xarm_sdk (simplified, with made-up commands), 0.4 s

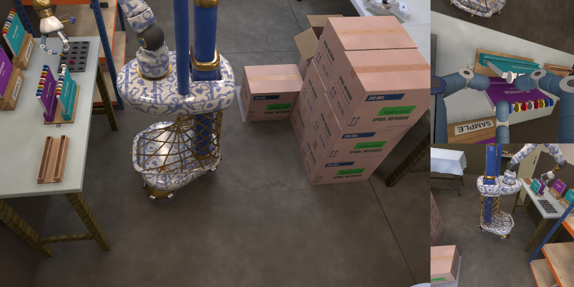R 448 -66 956, -19 41 -89, 28 89 35, 36, tips 0 -26 133, 22 13 133, -22 13 132. Base. Camera -10 1170 1915, -12 -58 -80, -99 13 6
arm.set_servo_cartesian([448.4, -66.4, 956.0, 158.3, -16.6, 169.1])
arm.set_gripper_position(213)
arm.move_thumb(0.0, -26.1, 133.0)
arm.move_index(22.3, 13.1, 132.7)
arm.move_middle(-21.9, 12.8, 132.4)
base.move(0.0, 0.0, 0.0)

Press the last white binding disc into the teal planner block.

arm.set_servo_cartesian([448.6, -63.2, 962.4, 170.9, -6.9, 174.8])
arm.set_gripper_position(215)
arm.move_thumb(0.0, -26.0, 132.5)
arm.move_index(22.4, 13.2, 132.6)
arm.move_middle(-22.7, 13.1, 132.4)
base.move(0.1, 0.0, 0.0)
